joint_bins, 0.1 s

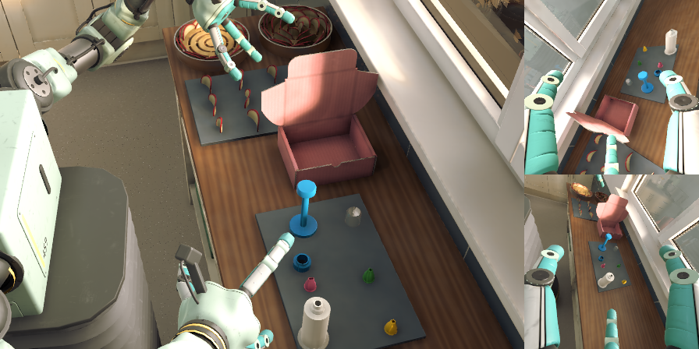R joints 55 63 -13 129 -96 88 -117, 402 -193 1140, 36 79 -50, 91 -42 -1, 142, tips 0 -82 147, 71 41 147, -71 41 147. L joints 32 62 13 122 -120 99 -123, 474 337 1110, 69 -52 -51, -62 -78 -4, 142, tips 0 82 147, 71 -41 147, -71 -41 147. Torso joints 313. Base. Camera 374 -634 1839, 7 66 -74, 99 -10 1

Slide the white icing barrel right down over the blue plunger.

128 128 128 128 128 128 128 255 128 128 128 128 128 128 128 128 128 128 128 127 128 128 128 128 255 128 128 128 128 128 128 128 128 128 128 123 136 120
